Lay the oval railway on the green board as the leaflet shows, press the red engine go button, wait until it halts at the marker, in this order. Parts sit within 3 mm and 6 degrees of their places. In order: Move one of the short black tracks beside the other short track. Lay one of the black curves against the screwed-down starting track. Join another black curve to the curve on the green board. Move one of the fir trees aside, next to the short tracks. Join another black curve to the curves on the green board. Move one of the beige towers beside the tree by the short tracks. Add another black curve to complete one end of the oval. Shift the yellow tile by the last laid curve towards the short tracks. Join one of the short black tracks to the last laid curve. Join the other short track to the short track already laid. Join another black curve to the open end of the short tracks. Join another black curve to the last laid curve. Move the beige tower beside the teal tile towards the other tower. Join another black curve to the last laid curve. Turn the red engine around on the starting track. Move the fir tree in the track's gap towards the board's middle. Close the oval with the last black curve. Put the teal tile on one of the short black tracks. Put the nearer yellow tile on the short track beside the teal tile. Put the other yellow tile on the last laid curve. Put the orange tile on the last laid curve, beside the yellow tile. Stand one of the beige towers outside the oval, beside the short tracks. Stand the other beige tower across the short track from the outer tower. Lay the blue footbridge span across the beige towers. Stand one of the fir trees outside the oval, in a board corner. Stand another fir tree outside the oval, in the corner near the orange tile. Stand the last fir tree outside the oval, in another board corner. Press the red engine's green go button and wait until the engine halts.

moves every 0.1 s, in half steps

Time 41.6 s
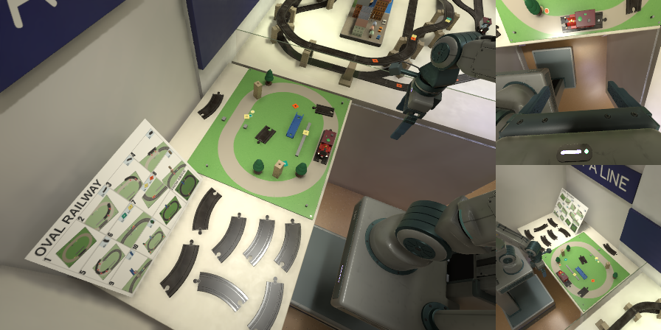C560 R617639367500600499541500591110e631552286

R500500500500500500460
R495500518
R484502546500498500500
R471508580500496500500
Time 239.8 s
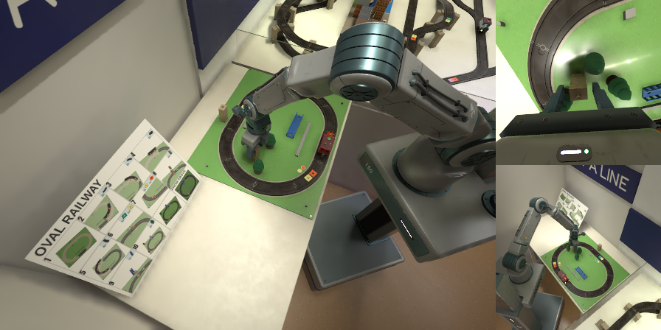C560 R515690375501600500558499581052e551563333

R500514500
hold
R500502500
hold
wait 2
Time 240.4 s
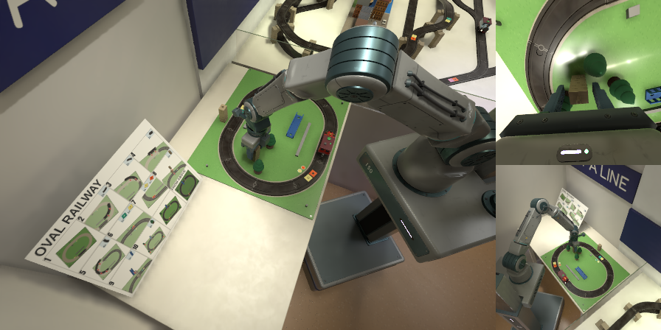C560 R515692375501600500558500581052e551564333

R500500500500500500468
hold
hold
hold
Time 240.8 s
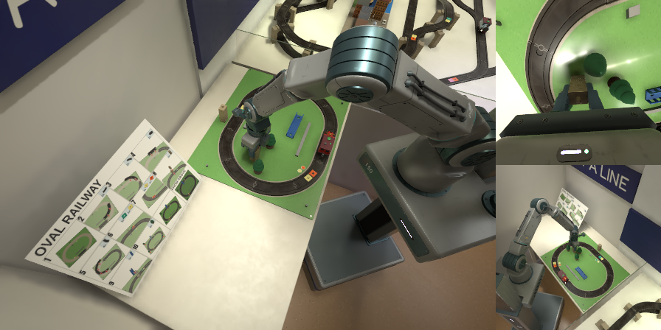C560 R515692375501600500558500581029e551564333

hold
hold
R502472501
R502440501
R500408500
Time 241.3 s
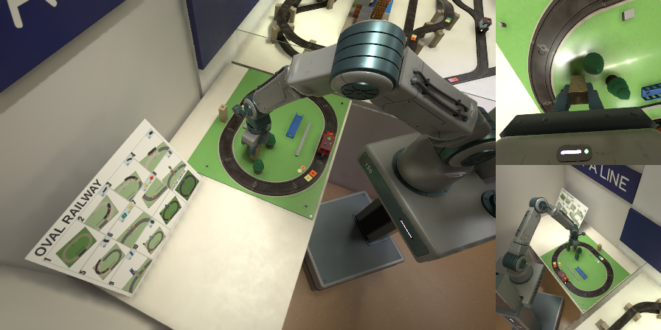C560 R515686376501600500558500581029e553561332

R499392502e541444470
R496386516501496498500
R492392536501494498500
R484422573500488500500
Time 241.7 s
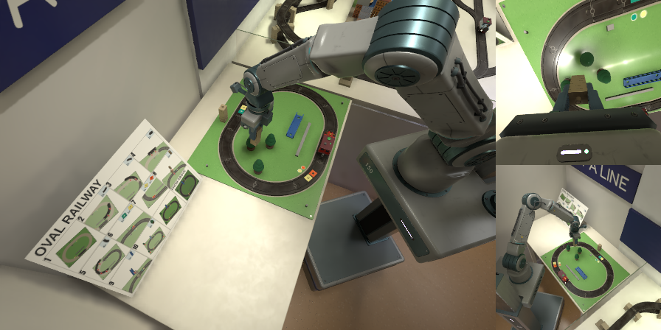C560 R514665378501600501556499583029e561550329

R476458603498484499500
R472496619498482499500
R472522616500482500500
R477554601500484500500
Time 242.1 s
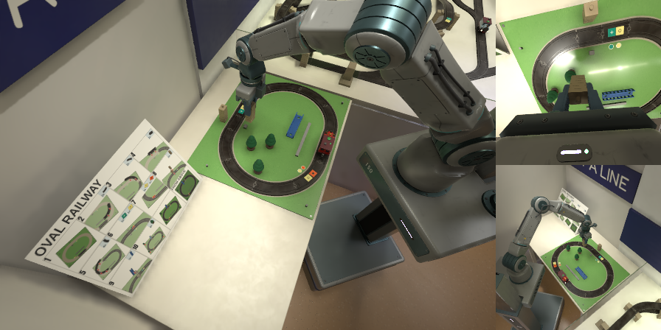C560 R509661400502600500546500589029e557555344

R481578583500486500500e461576568
R486590556500490500500e466572550
R489586533501494503500e472562535
R495570513e481544522
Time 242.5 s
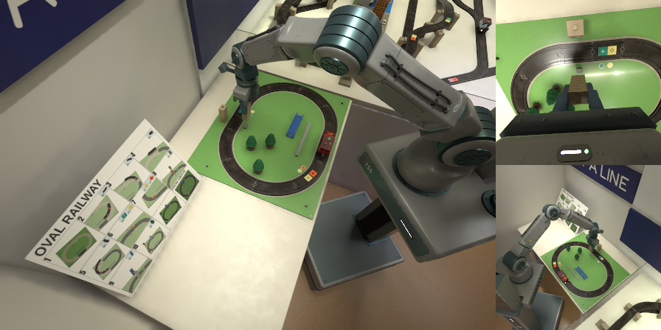C560 R506677413502600499539500592029e550569355

R498554504
R499528502
R500510500
hold
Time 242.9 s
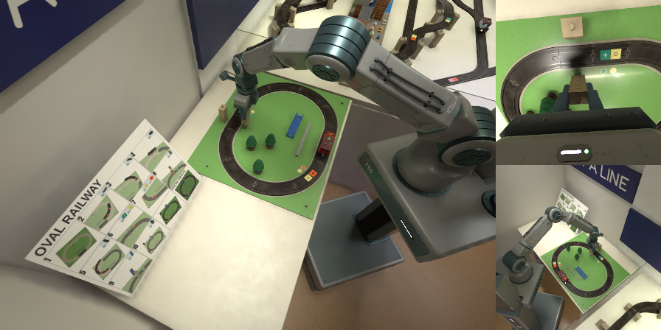C560 R506684414501600500539500592029e548574357

hold
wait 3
R499500497
hold
hold
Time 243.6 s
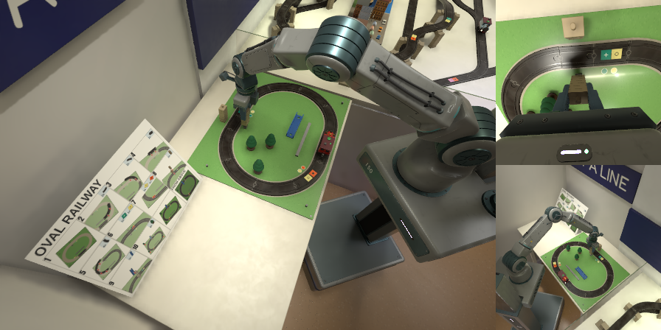C560 R506684413501600500539500592029e548574357

hold
R501514503499498497500
R501526503
R500528500499498497500
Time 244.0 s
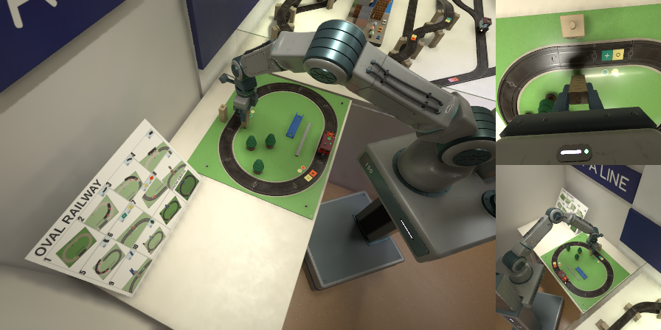C560 R506688414502600499538500592029e548576358

R500516500
R500506500
R500504500
R500508500
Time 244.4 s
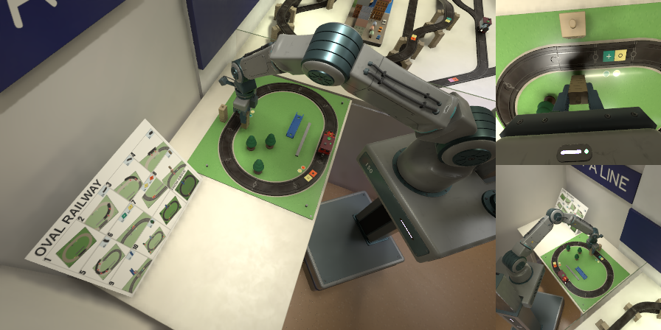C560 R506689414503600499538500593029e547577358

R500512500
R500512500
R500508500
R500506500
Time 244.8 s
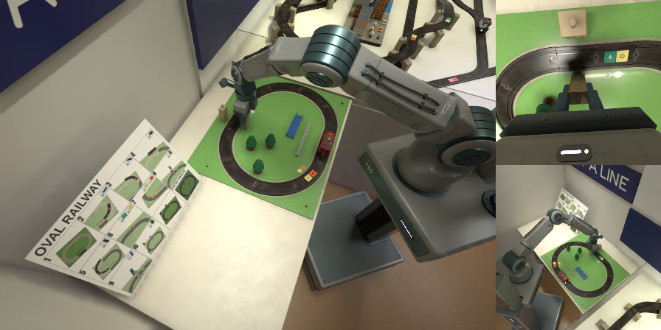C560 R506692414503600499538500593029e547579359

hold
R500504500
hold
hold
R500502500500500500523
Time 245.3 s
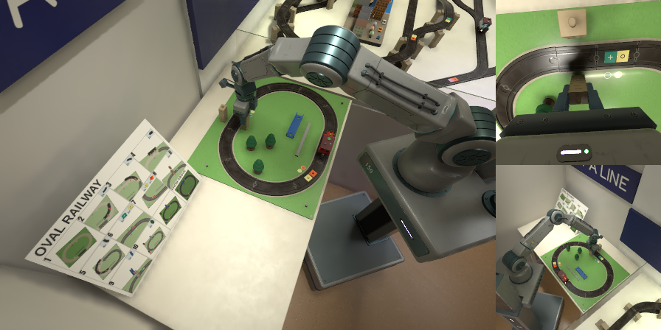C560 R506692414503600499538500593029e546579359

hold
hold
hold
hold
hold
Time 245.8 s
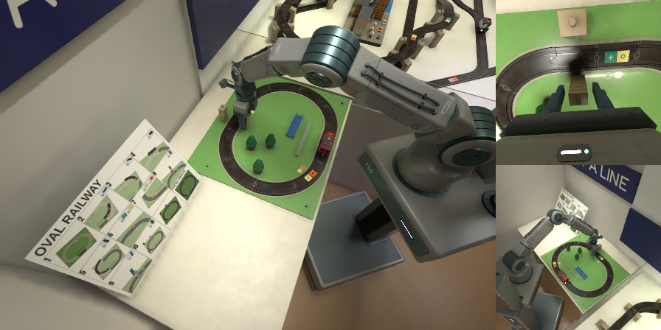C560 R506692414503600499538500593052e546579359

R500472500
R504446500500498500500
R517424502500486500500
R536424501500470500500
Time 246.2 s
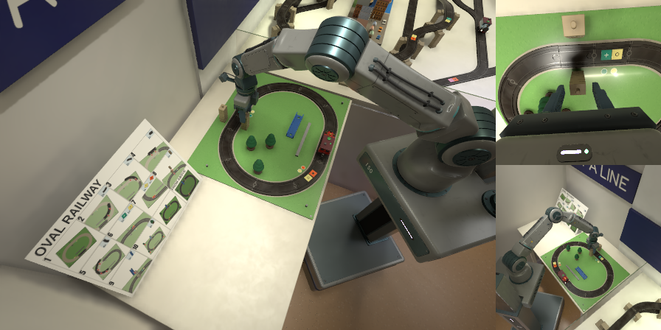C560 R507683414503600499535500594052e549573358

R556442501500452500500
R574466501500438500500
R582486503500430500500e543442516
R584492504500428500500
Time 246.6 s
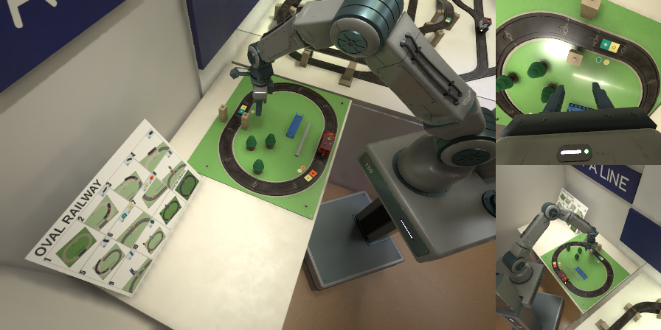C560 R518675414502600500502500600052e558559359

R585496502500428500500
R585498502498430499500
R585508502498430499500
R583518502498430499500
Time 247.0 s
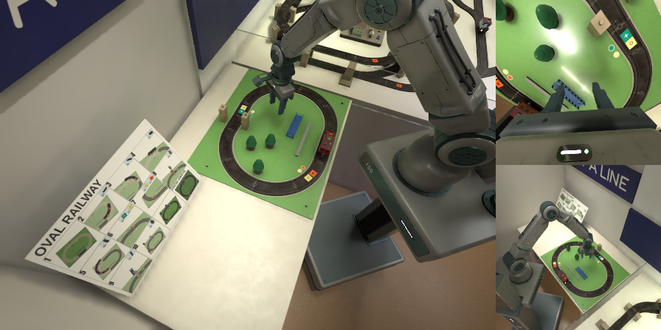C560 R537675415502600500449501586052e568550366

R583530502500430500500
R580542502500432500500
R569558503500440500500
R554568502498452499500
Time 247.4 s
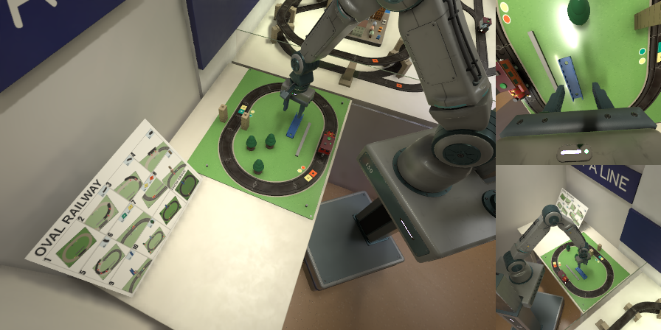C560 R552682415502600500418501557052e576548377

R534566500498472499500
R516554500500486500500
R504530500
hold
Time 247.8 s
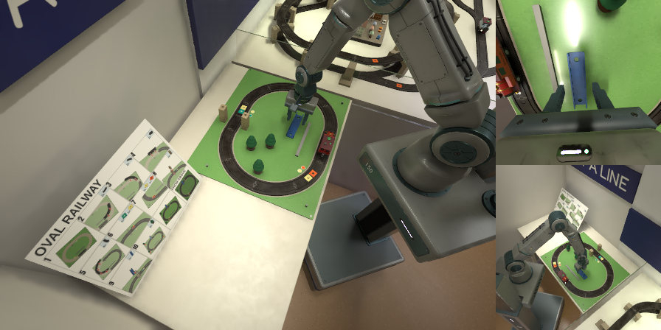C560 R558694415502600500409502541052e575555385

hold
R500500500
hold
R500506500
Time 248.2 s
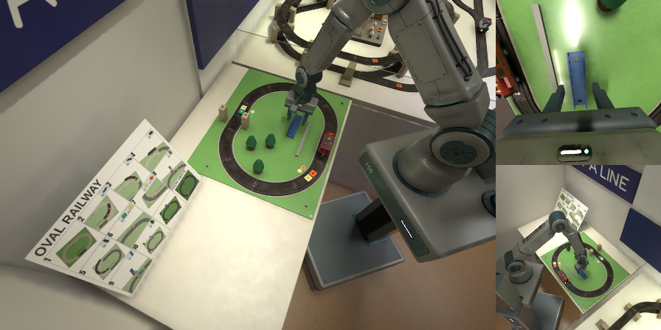C560 R558694415502600500409502541052e575555385

R500518500499500502500
R501528498
R501534498
R498526499
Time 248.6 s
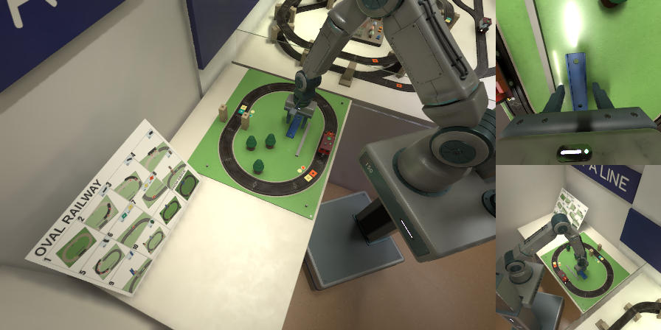C560 R558700415501600499409501541052e575558388

R500518500
R500508500
hold
hold
hold
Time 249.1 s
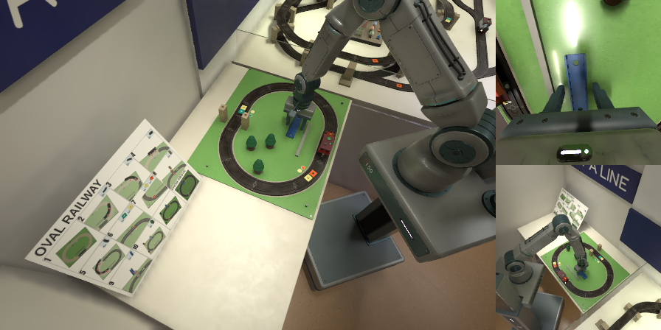C560 R558702415501600499409501541052e574560389

hold
R500500500500500500470
hold
hold
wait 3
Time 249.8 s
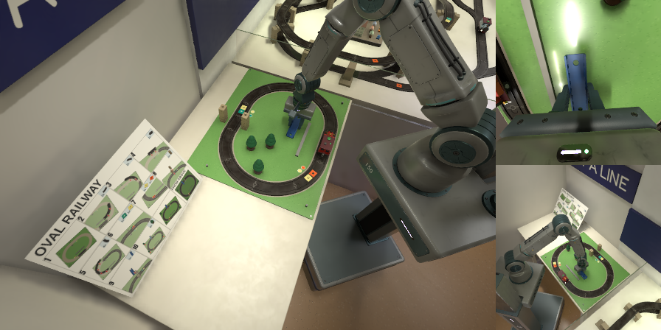C560 R558702415501600499409501541031e574560389

R500474500500502500500e501480480
R495444502500504500500
R477414501500514500500
R459404501500528500500
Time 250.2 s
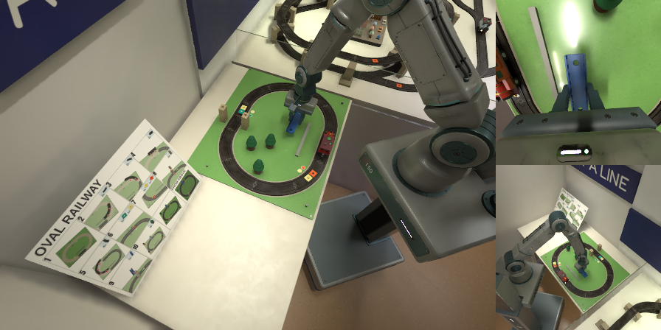C560 R556692415501600499411501545031e575553383

R433406503500546500500
R416418505501560498500
R406438506501566498500
R401458506500568500500
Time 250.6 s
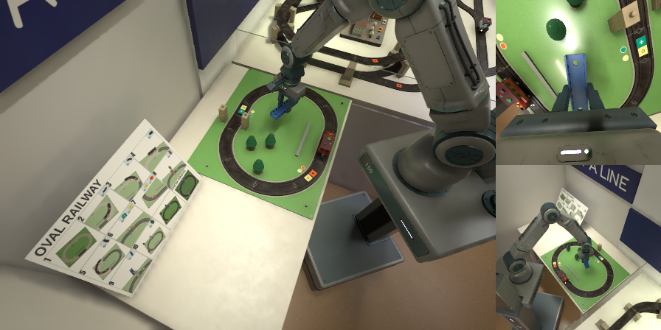C560 R540675416501600500434501575031e571548369

R403478507500568500500
R403490507500568500500
R402498504500568500500e441556471
R404502505502568501500
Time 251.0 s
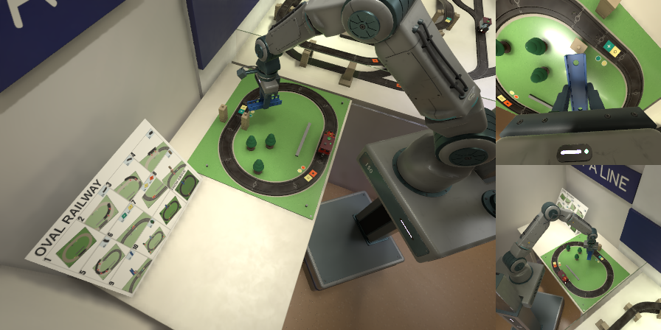C560 R521672417502600500476501597031e560557362

R404506505502568501500
R408508507502566501500
R418508506500560500500
R429512505499550502500
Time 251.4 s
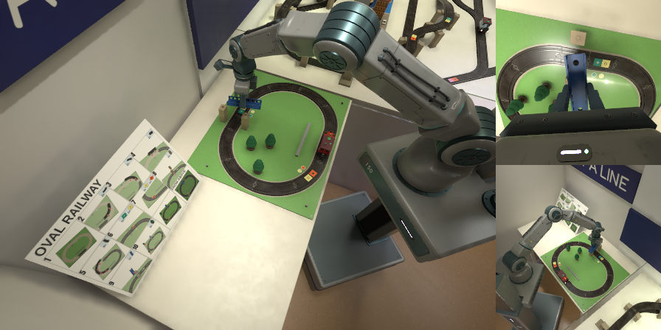C560 R502673418502600500521499598031e550571360

R447518501499538502500
R465520502502524501500
R484514500502512501500
hold
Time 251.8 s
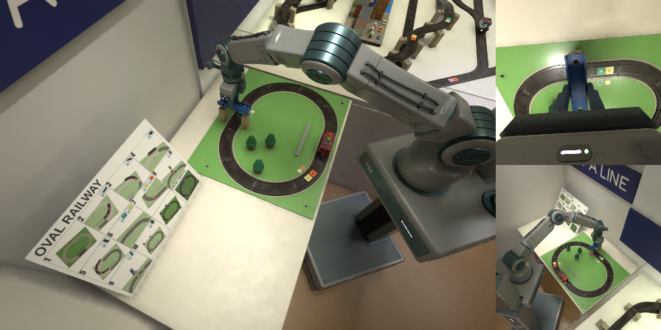C560 R494677419502600500539499592031e547579360

R500500500
hold
hold
R500510500498500499500
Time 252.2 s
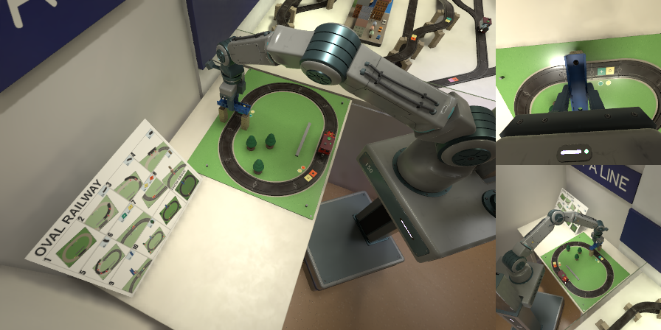C560 R494677419501600500539499592031e547579361

R500518500
R500520500
R498512499
R500508500
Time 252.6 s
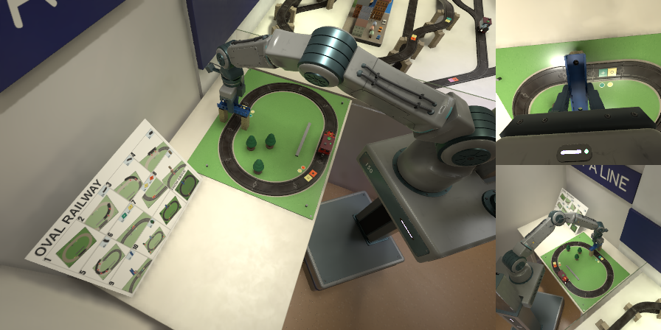C560 R494680419502600499540500592031e546581361

R500510500
R500512500
R500508500
R500506500
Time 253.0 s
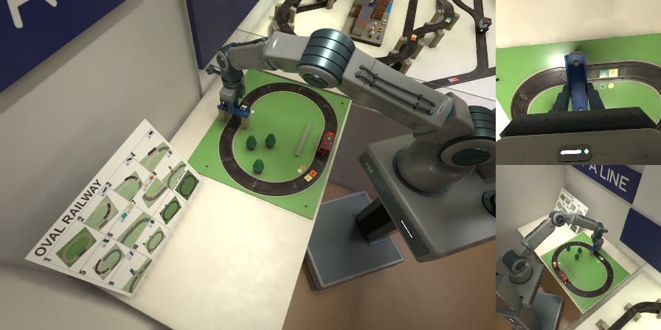C560 R494682419502600499540500592031e546582362

hold
R500502500
hold
hold
R500502500498500499533
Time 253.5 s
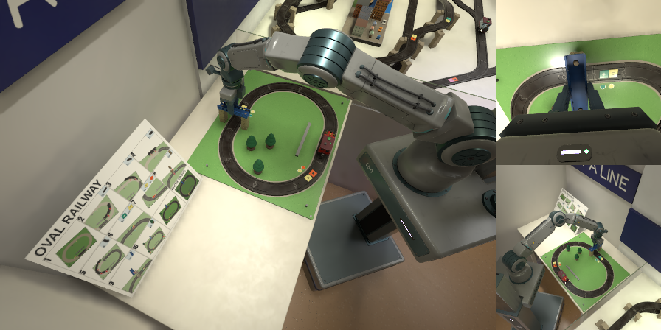C560 R494683419501600500540500592031e546582362

hold
hold
hold
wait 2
R500474500
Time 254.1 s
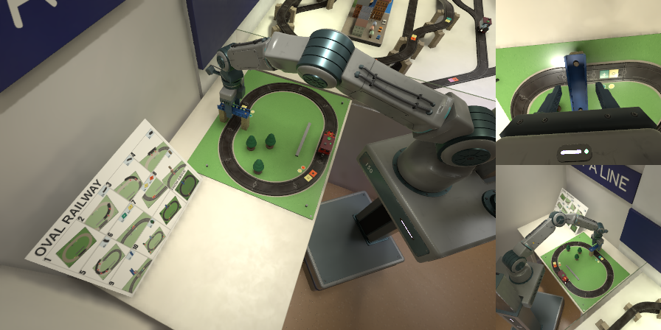C560 R494683419502600499540500592064e546583362

R504450493500498500500
R522442464502482501500e515436460
R543458428502464501500e521418439
R556478401500452500500e531410430
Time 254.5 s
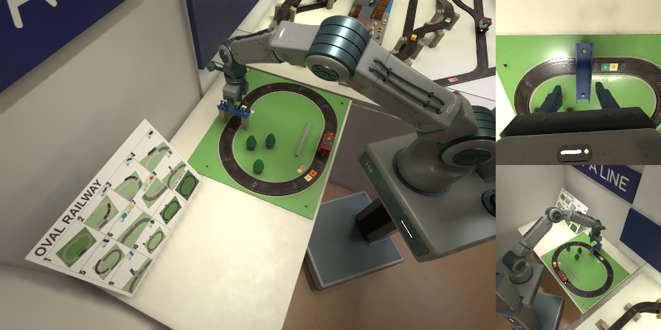C560 R498674412501600500529500596064e549571355

R560494392500448500500e534418437
R557510399500452500500
R548520415500460500500
R533530443498472499500
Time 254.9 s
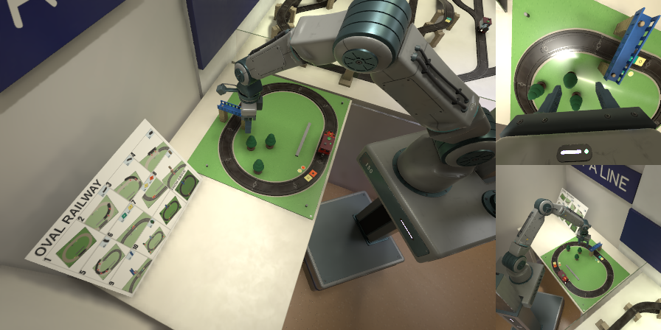C560 R509675392500600500496500600064e555558345

R520534467498484499500
R508524489
R503510495500498500500
hold
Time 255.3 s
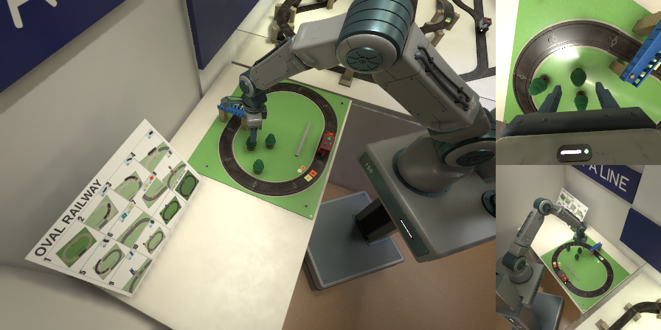C560 R512679388501600499489501599064e555558345

hold
hold
R499510502
R499526502
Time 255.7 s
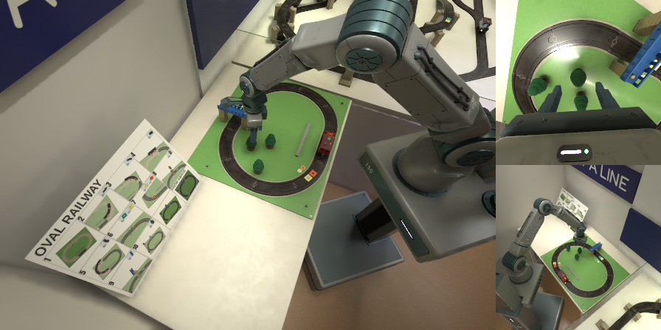C560 R512681388501600500489501599064e555558345

R498548499
R498560499
R500564500
R499558502
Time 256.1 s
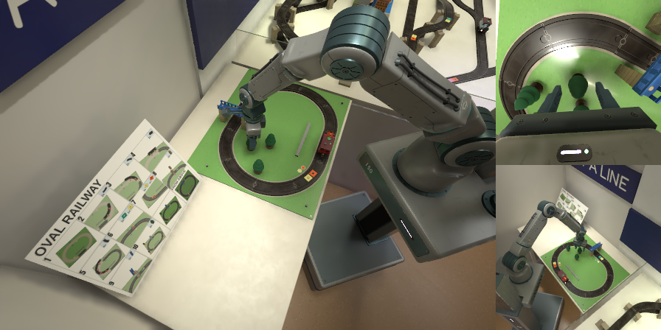C560 R512692388501600499489501599064e551565348

R500544500
R501528498
R501514498
R500508500
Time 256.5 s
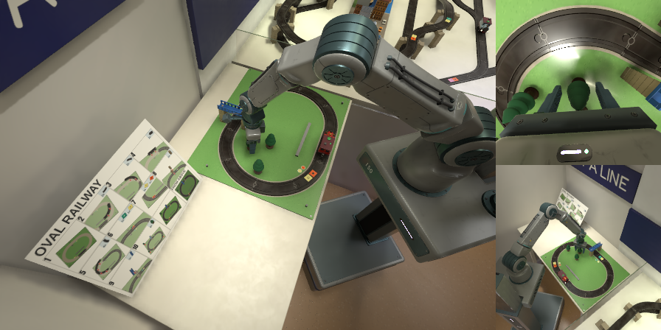C560 R512698388501600499489501599064e549569349

hold
hold
hold
R500498500500500500470
hold
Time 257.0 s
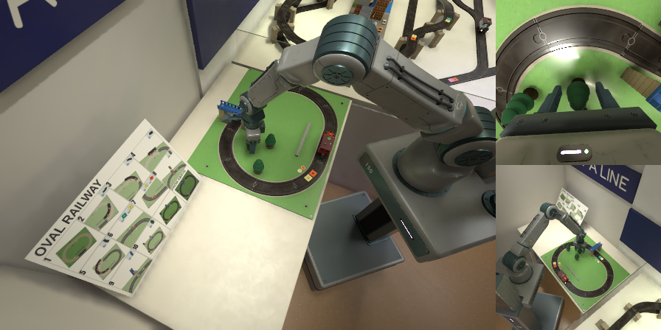C560 R512698388501600499489501599062e549569350

R500500500
hold
hold
R500500500500500500493
R500500500500500500504
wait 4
R493480496500498500500
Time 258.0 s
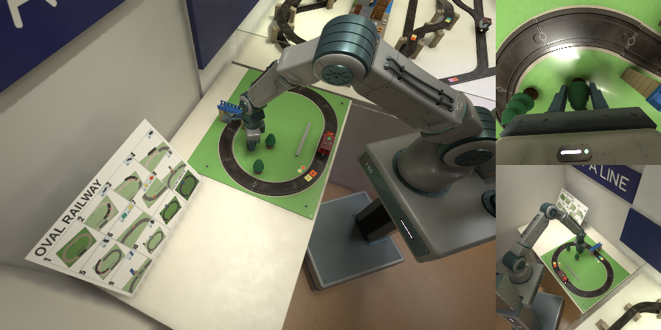C560 R512698388501600499489501599041e549569350

R481460490500492500500e504484475
R452454474500482500500e499490463
R426466460500474500500e490510463
R404480451501466498500e483528468
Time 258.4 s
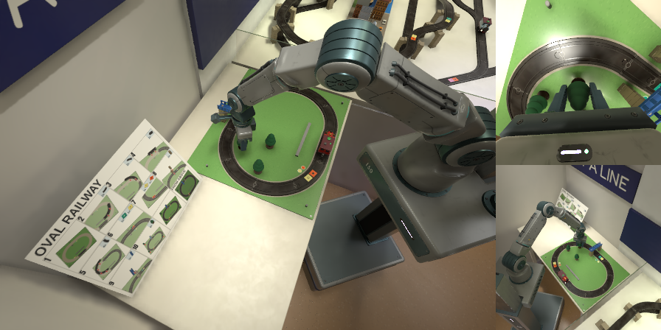C560 R501690382501600499475501597041e549568344

R397488447502464501500e479538475
R396494444502462501500e477546479
R400498449499464502500e476554485
R411500454499468502500
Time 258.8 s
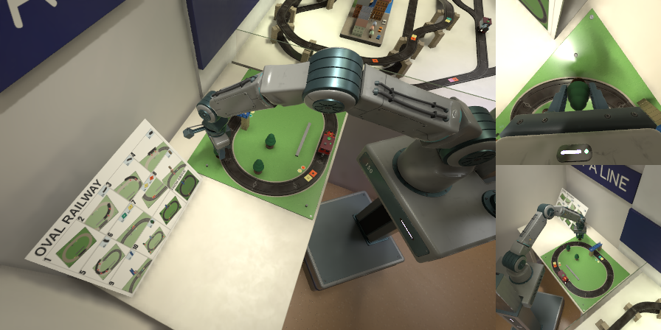C560 R480689372501600500451500587041e544577339

R425502462499474502500
R449510473500482500500
R468518483500488500500
R486516492
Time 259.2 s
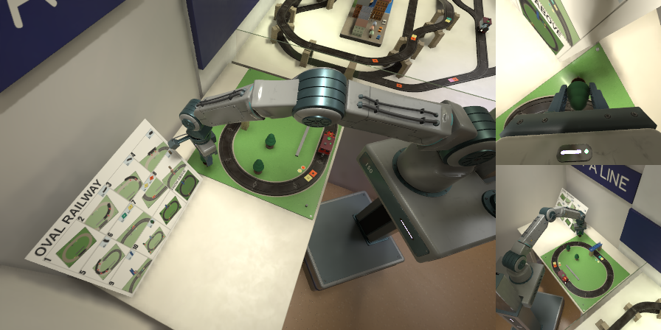C560 R470691366501600500441501581041e541587339

hold
hold
R500500500
hold
R498506499
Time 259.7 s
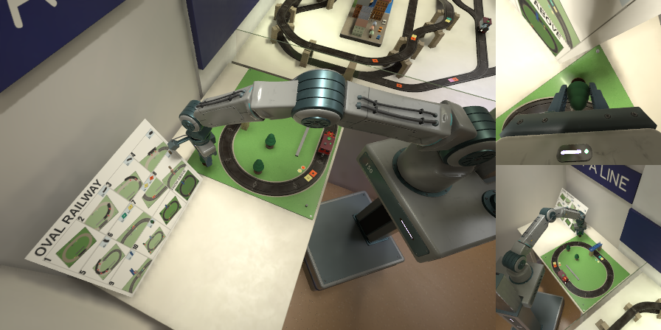C560 R470692366501600500441500581041e541588339

R498516499
R498522499500498500500
R498516499
R500510500
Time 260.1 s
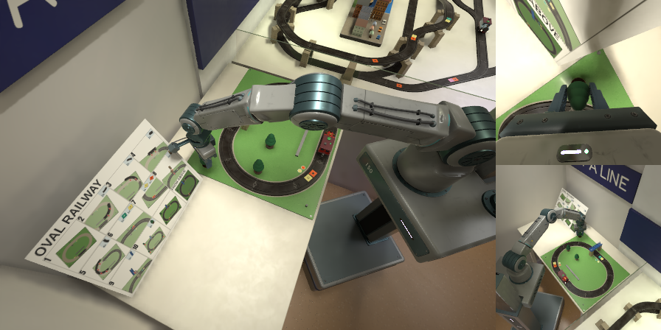C560 R470695366501600500440500580041e540591339

R501510498
R500514500
R500516500
R500510500
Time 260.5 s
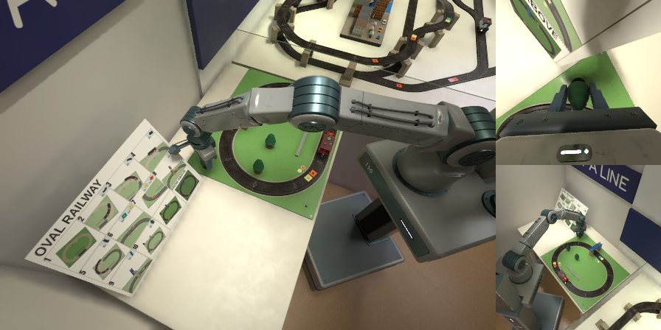C560 R470697366501600500440501580041e540592339

R500506500
hold
hold
hold
R500502500500500500523
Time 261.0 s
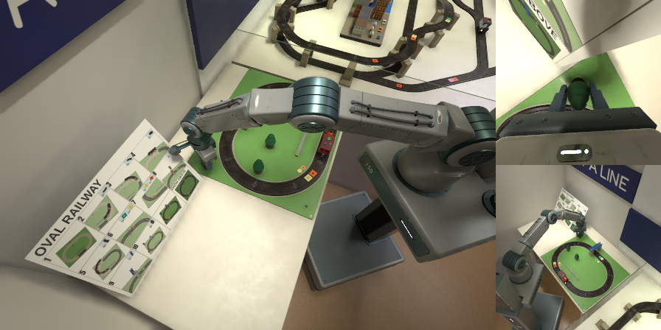C560 R470698366501600500440500580041e539593339

hold
hold
hold
hold
hold
